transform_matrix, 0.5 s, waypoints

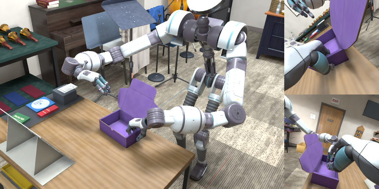R 733 -261 1017, -26 53 -81, 16 85 51, 34, tips 21 31 154, 30 85 154, 5 85 154. L 759 2 829, 0 -8 -100, 2 100 -8, 4, tips 21 -49 151, 30 -72 154, 6 -74 153. Base. Camera 1692 750 1841, -68 -52 -52, -62 78 2
right matrix: -0.952 0.158 -0.262 0.733 -0.006 0.847 0.532 -0.261 0.306 0.508 -0.805 1.017; gripper: 0.034; thumb: 0.021 0.031 0.154; index: 0.030 0.085 0.154; middle: 0.005 0.085 0.154
left matrix: -1.000 0.021 0.005 0.759 0.020 0.996 -0.083 0.002 -0.006 -0.083 -0.997 0.829; gripper: 0.004; thumb: 0.021 -0.049 0.151; index: 0.030 -0.072 0.154; middle: 0.006 -0.074 0.153
base: 0.000 0.000 0.000

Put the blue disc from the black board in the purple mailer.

right matrix: -0.982 0.122 -0.144 0.702 0.072 0.947 0.314 -0.323 0.175 0.298 -0.938 0.992; index: 0.030 0.085 0.155
left matrix: -1.000 0.017 0.000 0.759 0.017 0.997 -0.076 0.004 -0.002 -0.076 -0.997 0.828; gripper: 0.008; thumb: 0.021 -0.046 0.151; index: 0.030 -0.074 0.154; middle: 0.006 -0.075 0.153
